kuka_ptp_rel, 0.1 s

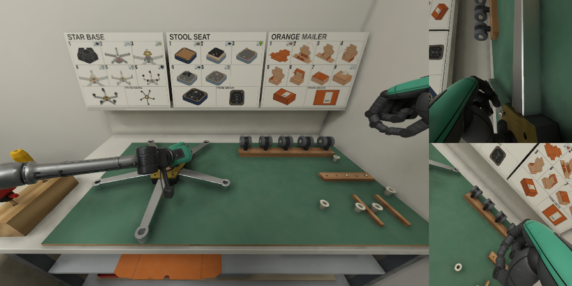R joints 115 87 -67 113 95 -86 16, 458 -359 285, -1 0 -100, 98 20 0, 0, tips 17 39 107, 19 50 107, 6 44 68, -10 41 60, -21 40 55. L joints 107 49 -109 106 31 -38 21, 645 137 50, 61 29 -74, -52 85 -9, 13, tips 16 -26 106, 18 -65 107, 7 -43 74, -10 -41 64, -21 -39 59. Torso joints 171. Base. Head 0 20. Camera 192 0 434, 84 0 -54, 0 -100 0

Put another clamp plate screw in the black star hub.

R: GRIP(0.3)
L: PTP_REL {A1 0.60, A2 0.20, A3 0.05, A4 0.39, A5 0.82, A6 -0.26, A7 -0.51}
L: GRIP(14.6)
L: SET_ring({ring_x 0.0, ring_y 1.0, ring_z -0.3})
